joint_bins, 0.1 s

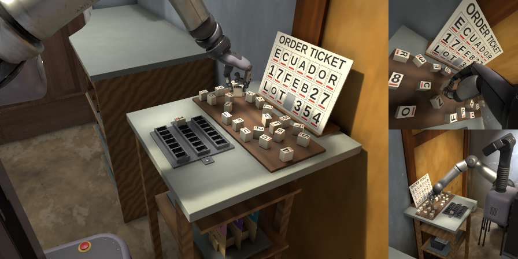R joints 122 -1 33 85 90 47 -73, 589 -13 875, 1 0 -100, 91 -41 1, 10, tips 12 23 104, 13 56 106, 5 37 57, -8 34 51. Torso joints 730. Base. Camera 210 -701 1261, 28 78 -55, 93 -36 -2

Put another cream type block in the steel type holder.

137 134 125 153 102 119 140 0 128 128 128 128 128 128 128 128 128 128 128 128 128 128 128 128
